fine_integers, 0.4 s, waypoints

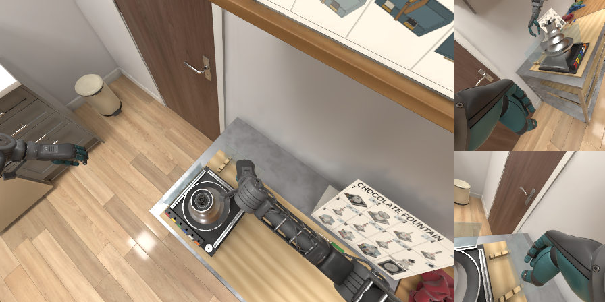R 409 -55 246, 3 0 -100, 100 0 3, 17, tips 15 31 124, 21 63 126, 4 62 125, -12 63 121. L 457 581 261, -1 0 -100, -34 94 1, 14, tips 15 -32 124, 21 -61 125, 4 -61 125, -13 -61 122. Base. Head 0 68. Camera 217 0 984, 37 0 -93, 0 -100 0
40871,-5453,24550,22065,22037,253,1657,1491,3119,12417,2139,6310,12553,434,6241,12544,-1235,6315,12144,45712,58142,26137,5493,-30864,-96,1378,1486,-3234,12419,2123,-6136,12522,379,-6087,12523,-1285,-6115,12165,0,0,0,-19,11901

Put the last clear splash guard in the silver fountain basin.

49338,-7275,21614,26839,16062,66,1657,1505,3114,12415,2137,6317,12552,436,6248,12541,-1234,6321,12141,45756,58143,26166,5492,-30862,-84,1412,1494,-3209,12422,2125,-6120,12518,377,-6082,12525,-1284,-6121,12163,-6,-7,0,-47,11903
